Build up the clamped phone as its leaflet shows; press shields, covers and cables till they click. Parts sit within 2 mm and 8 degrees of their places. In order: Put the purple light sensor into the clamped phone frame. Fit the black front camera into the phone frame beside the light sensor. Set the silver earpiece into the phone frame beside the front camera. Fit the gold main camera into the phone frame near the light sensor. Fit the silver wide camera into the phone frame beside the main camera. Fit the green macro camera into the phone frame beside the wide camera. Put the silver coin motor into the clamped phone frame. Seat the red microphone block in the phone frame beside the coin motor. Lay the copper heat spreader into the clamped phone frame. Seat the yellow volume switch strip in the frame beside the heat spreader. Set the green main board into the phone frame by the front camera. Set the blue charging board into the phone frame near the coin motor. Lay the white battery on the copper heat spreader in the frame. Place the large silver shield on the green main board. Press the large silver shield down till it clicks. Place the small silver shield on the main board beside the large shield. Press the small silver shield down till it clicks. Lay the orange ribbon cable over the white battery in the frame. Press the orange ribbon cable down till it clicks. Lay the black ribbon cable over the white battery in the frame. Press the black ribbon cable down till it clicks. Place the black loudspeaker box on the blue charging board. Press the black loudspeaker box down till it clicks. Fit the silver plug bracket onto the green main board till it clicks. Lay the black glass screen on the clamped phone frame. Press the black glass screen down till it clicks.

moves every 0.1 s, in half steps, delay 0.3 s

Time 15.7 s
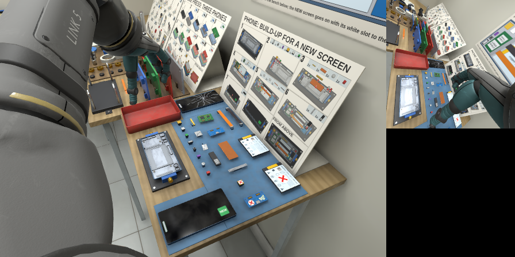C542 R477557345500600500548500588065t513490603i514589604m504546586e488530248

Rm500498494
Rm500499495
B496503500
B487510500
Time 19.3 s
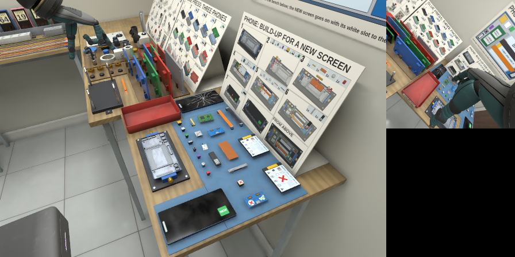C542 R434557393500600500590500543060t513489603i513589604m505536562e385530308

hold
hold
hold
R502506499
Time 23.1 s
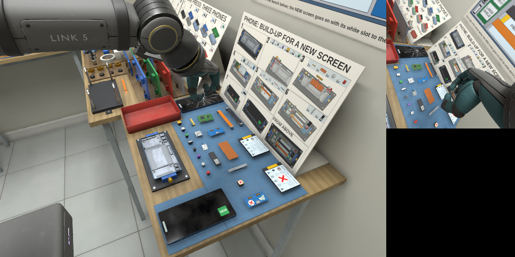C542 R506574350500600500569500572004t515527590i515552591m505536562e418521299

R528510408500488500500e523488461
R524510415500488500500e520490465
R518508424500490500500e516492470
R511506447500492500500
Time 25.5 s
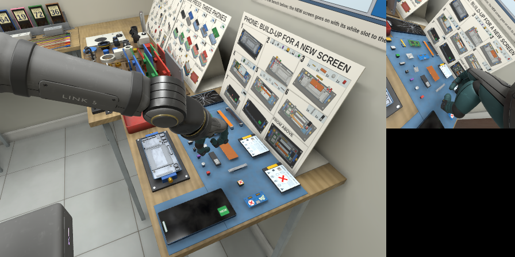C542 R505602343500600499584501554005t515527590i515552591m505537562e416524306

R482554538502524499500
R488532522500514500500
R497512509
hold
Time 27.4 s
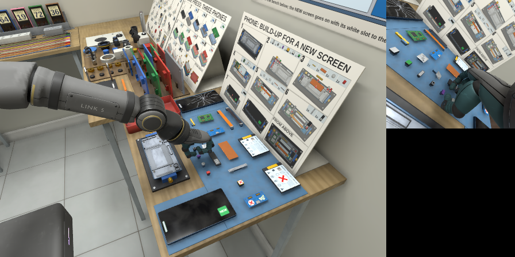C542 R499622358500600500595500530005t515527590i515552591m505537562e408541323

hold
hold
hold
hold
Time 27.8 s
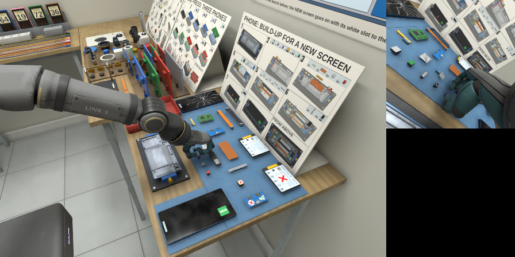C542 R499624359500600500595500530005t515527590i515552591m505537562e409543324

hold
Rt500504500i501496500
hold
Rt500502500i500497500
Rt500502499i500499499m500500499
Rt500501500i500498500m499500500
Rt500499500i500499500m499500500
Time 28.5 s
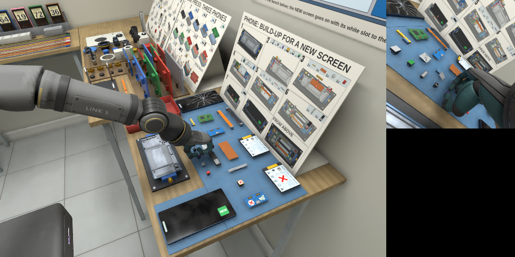C542 R499624359500600500595500530000t515530590i516549591m505537562e409543324

Rt500500499i500498500m500500498
Rt500499500i500499500m500500501
Rt500502499i500498499m500500499
Rt500500501i500500501m500500501
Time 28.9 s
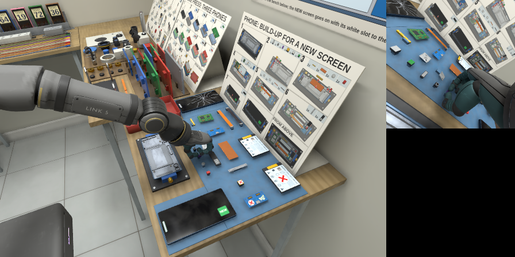C542 R499624359500600500595500530000t515530590i515548591m505536562e409543324

R502496499t500502500i500498500m500500499
R501486497m500500498
R498472501t500500501i500501500m500500501
R492456505503500501500i500501500
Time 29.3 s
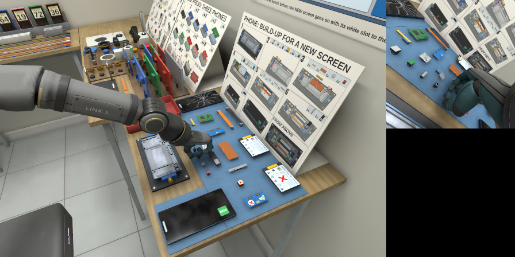C542 R499624359500600500595500530000t515531590i516547592m505536561e409543324

R474456519507500500500
R447470537516500499500
R421486554522500498500
R400496567528500496500
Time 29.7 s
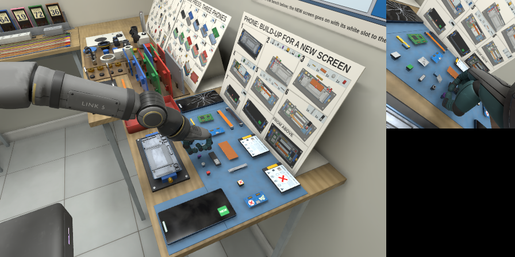C542 R496618361500600502595499530000t515531591i516547592m505536562e407541322

R396500572529502498500
R400500570528500499500
R420500557523500499500
R447500537515500497500
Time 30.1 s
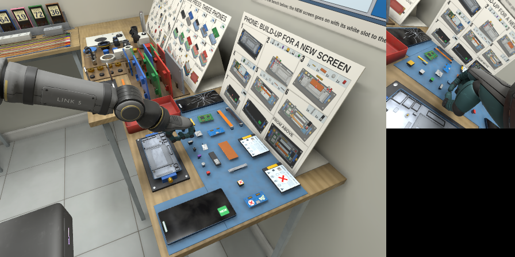C542 R482617372502599516595493529000t515531591i516547592m505536562e396538319

R473500517509500499500
hold
hold
hold
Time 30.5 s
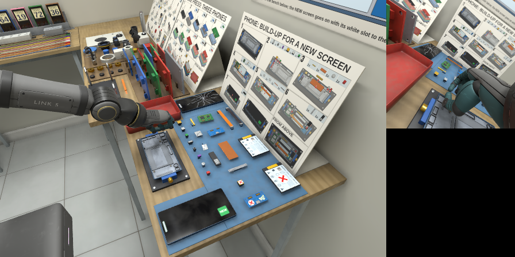C542 R471617380504596527595489528000t515531591i516547592m505536562e389539317

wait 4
R496500498
R490504495
R477510491
R471514488
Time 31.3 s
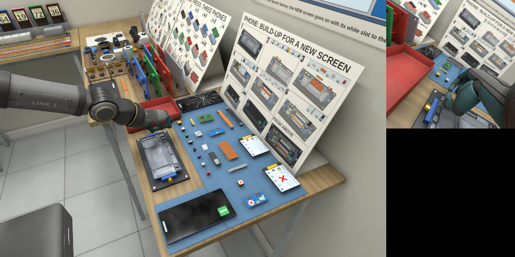C542 R470617381503596527595489528000t515531591i516547592m505536562e389539317

R474514489
R484510494
R495506496
R499504498
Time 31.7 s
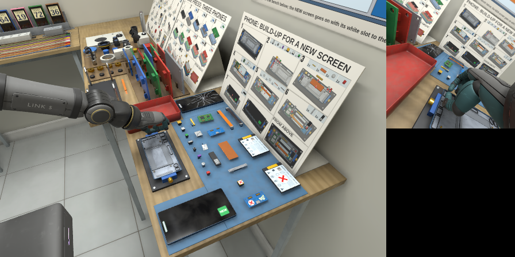C542 R466619379503596527595489528000t515531591i516547592m505536562e386538315

R502504499
R502506499
hold
hold
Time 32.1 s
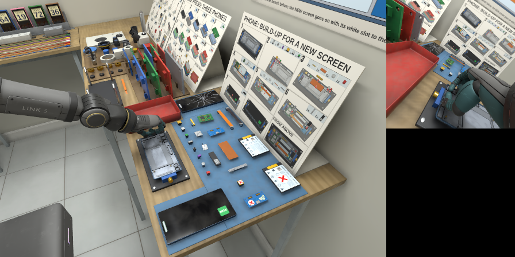C542 R465620379503596527595489528000t515531591i516547592m505536562e386538315

R500500496
R500500493
hold
hold
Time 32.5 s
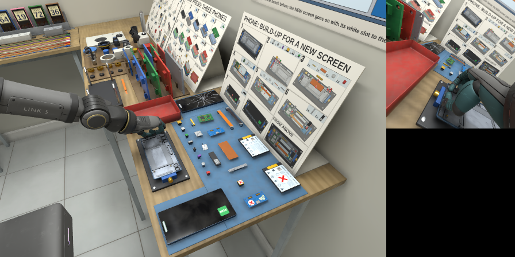C542 R465621379503596527595489528000t515531591i516547592m505536562e386538315

hold
hold
Rt500496500i499505500
hold
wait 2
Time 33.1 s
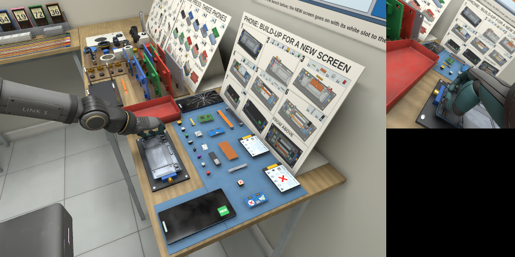C542 R465621378503596527595489528000t515531591i516547592m505536562e386538315

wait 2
R502496499
R502492499497498499500
R503488498487500501500
R503484498467500505500
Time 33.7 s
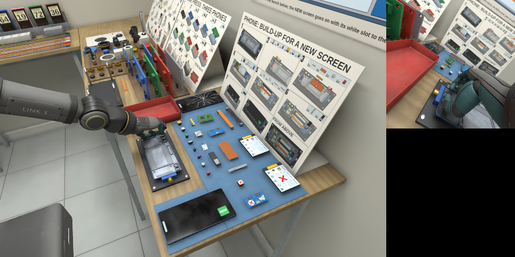C542 R465621378503596527595489528004t515527591i515552592m505536562e386538315

R505482497457502507500
R504484495457504504500
R506490494471504502500
hold
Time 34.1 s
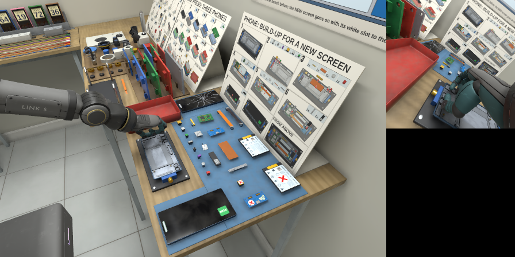C542 R465619378501599516595494530004t515527591i515552592m505536562e381546318

hold
hold
hold
hold
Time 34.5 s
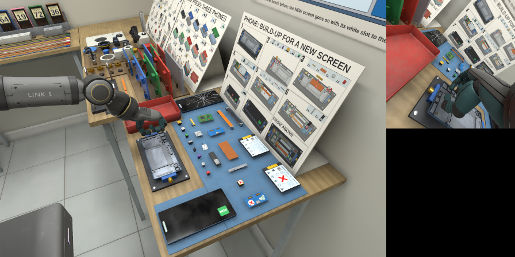C542 R465617377500600500596500528004t515527591i515552592m505536562e380551321

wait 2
R508500495
R520500487
R549500473
R579498456500498500500
R608498439
R622500431
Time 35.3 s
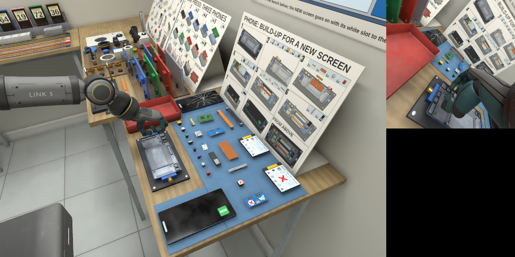C542 R468617375500600499596500528004t515527591i515552592m505536562e382549321

R622506431
R610512438
R579516453
R548516471
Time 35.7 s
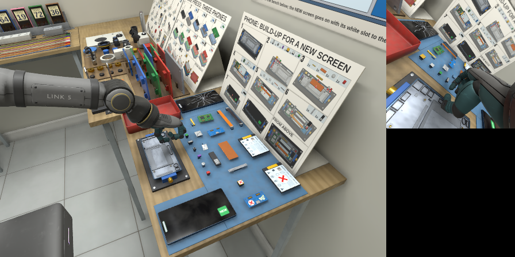C542 R485618365500600499596500529004t515527591i515552592m505536562e397543323

R520510487
hold
hold
hold
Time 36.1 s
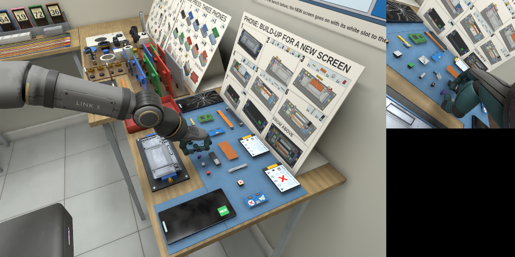C542 R498620358500600500596500529004t515527591i515552592m505536562e407541323

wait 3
R504504502
R504510507500498500500
R507516510
R507520510
R504518507
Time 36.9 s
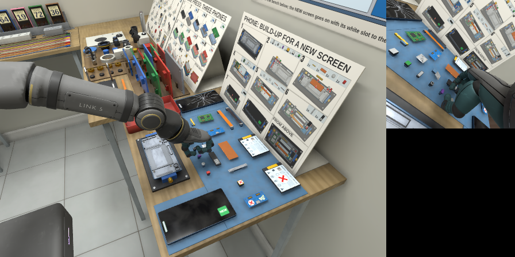C542 R499621358500600500596500529004t515527591i515552592m505536562e408541323

R502514503
hold
hold
hold
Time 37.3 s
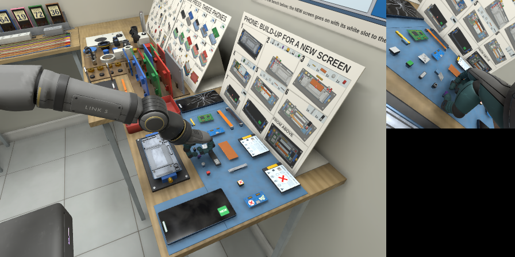C542 R499625359500600499595500530004t515527591i515552592m505536562e409543324

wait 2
Rt500504499i501495500
Ri500498499m500500499
Ri500498500m500501500
Rt500500499
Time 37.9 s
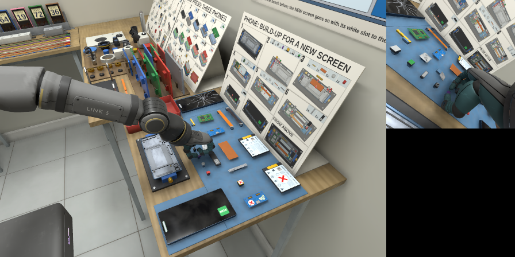C542 R499625359500600499595500530004t515527591i515552592m505536562e409543324

Rt500501499i500498499m500500499
Rm500500497
hold
Rm500500497
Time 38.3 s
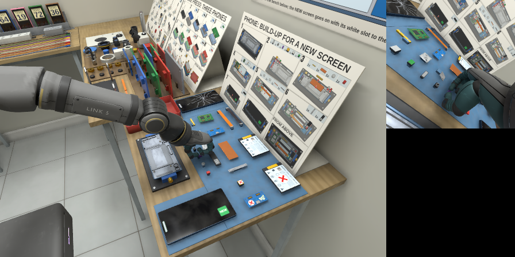C542 R499625359500600499595500530000t515531590i515550592m505537562e409543324

R502494499
R502486499
R498472501
R492458505503500501500
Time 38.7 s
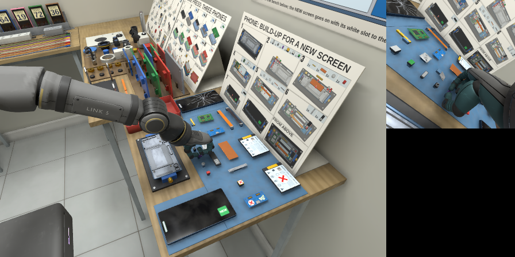C542 R499625359500600499595500530000t515530590i515549591m505537558e409543324

R471458519507500500500
R446470538516500499500
R419486555522500498500
R399496568528500496500
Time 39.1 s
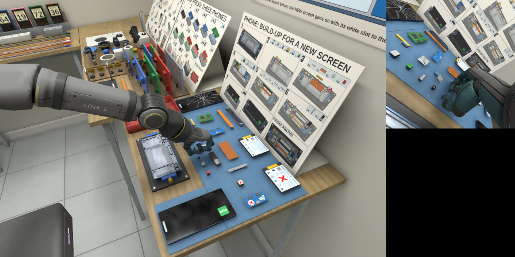C542 R498620360500600500595500530000t515530590i515549591m505537558e407541323

R394498571529500498500
R400500570528500499500
R422500556523500499500
R447500537516500499500
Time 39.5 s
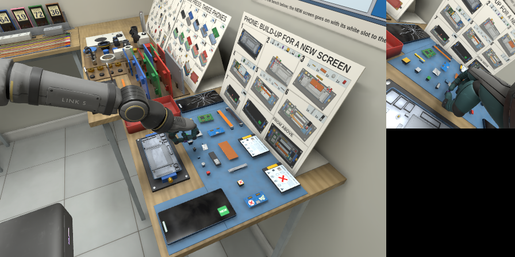C542 R484617371502599514595494529000t515530590i515549591m505537558e395539319

R471500519
hold
Ri500499500
hold
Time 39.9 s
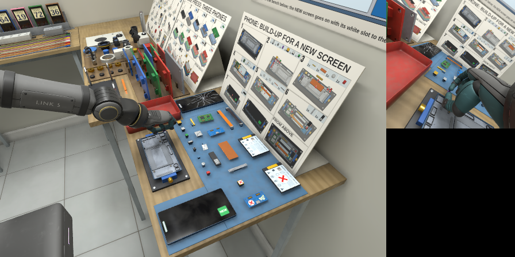C542 R471617381503596527595489528000t515530590i515549591m505537558e389539317

hold
hold
hold
hold
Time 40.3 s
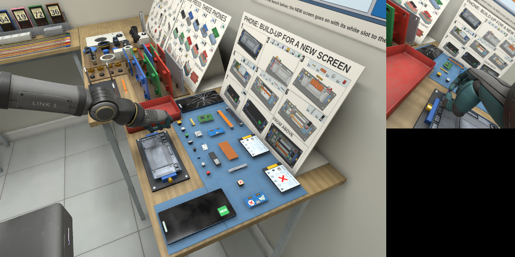C542 R470617381503596527595489528000t515530590i515549591m505537558e388539318

R495500496
R488502493
R476510489
R469516485502500499500
R472516487
